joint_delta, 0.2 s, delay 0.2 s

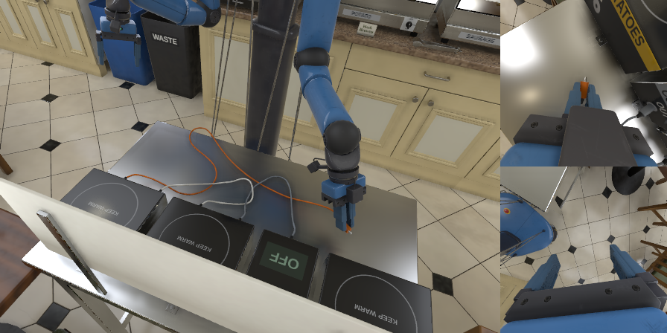R joints 18 -14 135 0 -108 106, 354 -306 183, 20 -6 -98, 81 -55 20, 94. L joints 37 1 94 -11 -70 25, 420 522 60, 22 39 -89, 87 -49 0, 15. Torso joints 809. Base. Camera 915 509 680, -60 -33 -73, -54 84 7

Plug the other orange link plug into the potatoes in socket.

R500500500500500500500 L602548444625531215486 B500500500
